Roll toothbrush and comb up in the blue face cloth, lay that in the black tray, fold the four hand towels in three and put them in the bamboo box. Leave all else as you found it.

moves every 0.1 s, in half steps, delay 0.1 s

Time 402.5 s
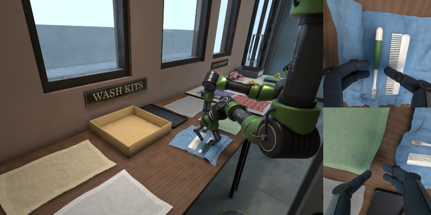C524 R572612494500600500467500405024t500479645i512521647m488520646e646556443 L562627440498600502418497557026t500522630i512479630m488479630e581556345

L501518498
L501518498
L501514498
L501510498
hold
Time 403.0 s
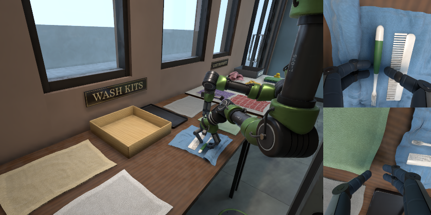C524 R572612494500600500467500405024t500479645i512521647m488520646e646556443 L562631440498600502418497557026t500522630i512479630m488479630e581556345

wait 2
Lt500496500i500504500m500504500
L501500498t500495500i500505500
Lt500495500m500505500
Lt500495500i500505500m500505500
Lt500495500i500505500m500505500
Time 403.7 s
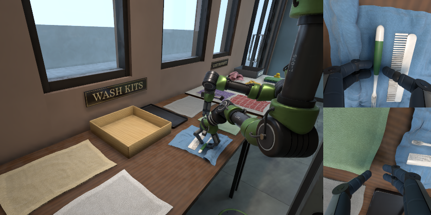C524 R572612494500600500467500405024t500479645i512521647m488520646e646556443 L562632440498600502418497557019t500518629i512483630m488482630e581556346

Lt500495500m500505500
Lt500495500i500505500m500505500
Lt500497500i500500501m500505500
Lt500501500m500505500
Lt500497498i500502499m500501499
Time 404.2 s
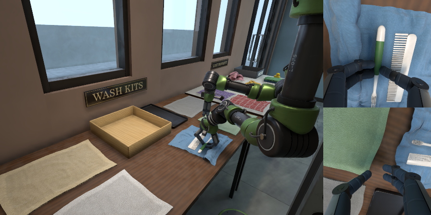C524 R572612494500600500467500405024t500479645i512521647m488520646e646556443 L562632440498600502418497557008t500513630i512487631m488488631e581556346

Lt500496497i500503498m500502498
L501502498t500495498
hold
hold
hold
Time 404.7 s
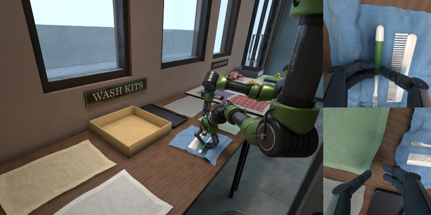C524 R572612494500600500467500405024t500479645i512521647m488520646e646556443 L562632440498600502418497557007t500512629i512487630m488489630e581556346

hold
hold
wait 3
L500498500
L500492500
L500486500
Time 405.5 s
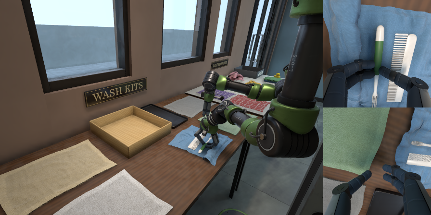C524 R572612494500600500467500405024t500479645i512521647m488520646e646556443 L562632440498600502418497557007t500512629i512487630m488489630e581556346

L501480498
L501478498
L503478499
L503484499i500502500m500501500
Lt500498501i500502501m500502501
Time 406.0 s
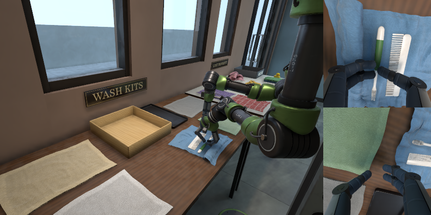C524 R572612494500600500467500405024t500479645i512521647m488520646e646556443 L562628440498600502418497557002t500509628i512489629m488491629e581556345

Lt500497501i500503501m500503501
Lt500497501i500504501m500504501
Lt500502501i500499501m500499501
Lt500513500i500490500m500489500
Lt500515500i500487500m500486500
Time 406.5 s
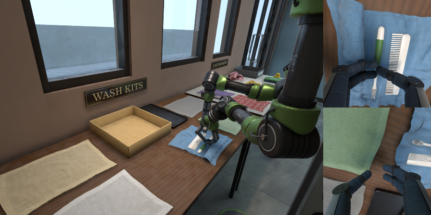C524 R572612494500600500467500405024t500479645i512521647m488520646e646556443 L562627440498600502418497557002t500510630i512490631m488491631e581556345

L499498497m500489500
L499498495
L497500493
L497500493500502500500
L497500493
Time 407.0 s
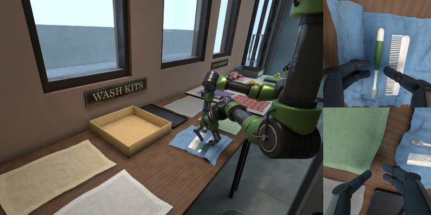C524 R572612494500600500467500405024t500479645i512521647m488520646e646556443 L561627440498600502418497557024t500521629i512480631m488480631e581556344

hold
L499498495
hold
hold
hold
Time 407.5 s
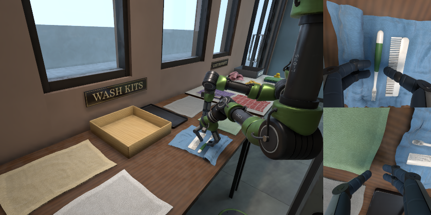C524 R572612494500600500467500405024t500479645i512521647m488520646e646556443 L561627439498600502418497558024t500521629i512480631m488480631e581556343

L501504498
L501508498
L501512498
L500514500
L500518500
L500518500501502503500
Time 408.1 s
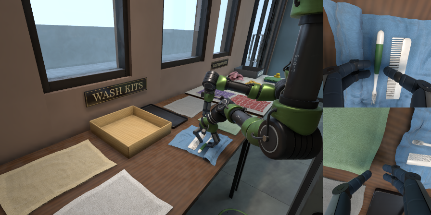C524 R572612494500600500467500405024t500479645i512521647m488520646e646556443 L560630439498600501418498558024t500521629i512480631m488480631e581556343

L501516498
L501510498
L501506498
hold
hold
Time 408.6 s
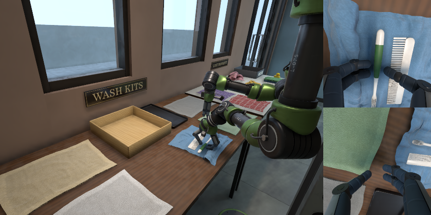C524 R572612494500600500467500405024t500479645i512521647m488520646e646556443 L560632439497600502419496558024t500521629i512480631m488480631e581556344

hold
hold
L501502498
Lm500499500
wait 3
Lm500499501
L501502498t500500501
hold
hold
Lt500495500i500505500m500505500
hold
Lt500495500
Lt500495500i500505500m500505500
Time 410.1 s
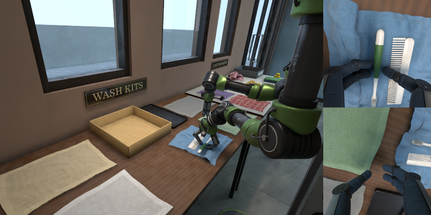C524 R572612494500600500467500405024t500479645i512521647m488520646e645556443 L560632439497600502419496558018t500518629i512483630m488483630e581556344

Lt500496500i500505500m500505500
Lt500496500i500505500
Lt500501500i500500501m500502500
Lt500498499i500502499
Lt500497499m500502499
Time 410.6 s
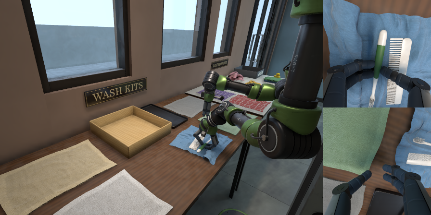C524 R572612494500600500467500405024t500479645i512521647m488520646e645556443 L560632439497600502419496558010t500514629i512487631m488487631e581556344

hold
Li500502499
Lt500497499
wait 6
L501496498
L501492498
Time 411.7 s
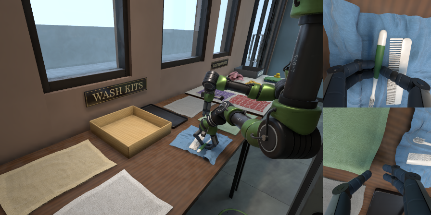C524 R572612494500600500467500405024t500479645i512521647m488520646e646556443 L560632439497600502419496558010t500514629i512487631m488487631e581556344

L501488498
L503484499
L499484502
L498486503i500502499m500502499
L491490507500496500500t500499500
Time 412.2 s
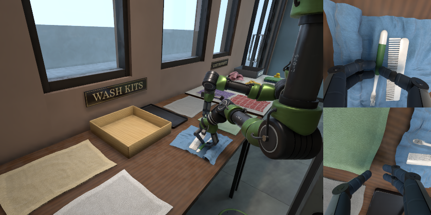C524 R572612494500600500467500405024t500479645i512521647m488520646e646556443 L560630439497600502419497558006t500511628i512489630m488489630e581556344

L487492511500490500500t500497502i500504501m500504501
L486496512500490500500t500497501
Lt500496501i500504501m500504501
L497500501500498500500t500496500i500505500m500505500
Lt500498499i500502499m500502499
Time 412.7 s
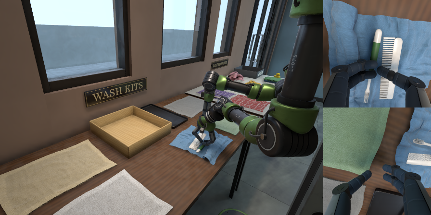C524 R572612495500600500467500405024t500479645i512521647m488520646e646556443 L558629441497600501416497554000t500507629i512493631m488493631e581556346

Lt500497499i500502499m500502499
Li500502499m500502499
Lt500497499
R501492498e500492500 L502492501t500498499e499492502
R501478498e500478500 L502478501e499480502
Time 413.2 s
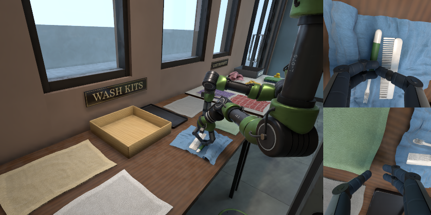C524 R572612494500600500467500405024t500479645i512521647m488520646e646556443 L558629441497600502416497554000t500505629i512495630m488495630e581556346

R501460498e500462500 L503460499e500462500
R501444498e500452500 L501446498e500452500
R501436498e499448502 L501436498e501448498
R501440498e499448502 L501440498e500448500
R501444498e499448502 L501444498e500448500
